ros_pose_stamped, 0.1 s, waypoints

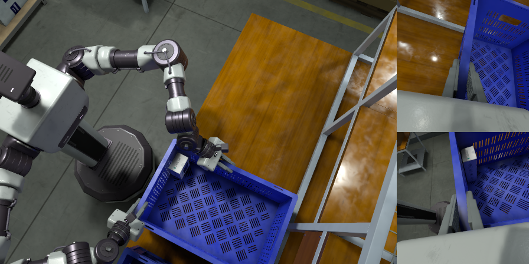R 514 -122 196, 1 80 -59, 100 1 3, 16. L 748 124 196, 79 -1 -61, 1 -100 3, 16. Camera 726 -101 1264, -14 27 -95, 89 45 0
right_pose: {position: {x: 0.5139, y: -0.1216, z: 0.1962}, orientation: {x: -0.622, y: -0.640, z: -0.325, w: 0.311}}
right_gripper: {position: 0.0162}
left_pose: {position: {x: 0.7476, y: 0.1245, z: 0.1960}, orientation: {x: 0.897, y: 0.012, z: 0.442, w: 0.009}}
left_gripper: {position: 0.0162}

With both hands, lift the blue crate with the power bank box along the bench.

right_pose: {position: {x: 0.5119, y: -0.1180, z: 0.2297}, orientation: {x: -0.621, y: -0.646, z: -0.328, w: 0.300}}
right_gripper: {position: 0.0000}
left_pose: {position: {x: 0.7436, y: 0.1267, z: 0.2346}, orientation: {x: 0.892, y: 0.013, z: 0.452, w: 0.012}}
left_gripper: {position: 0.0004}
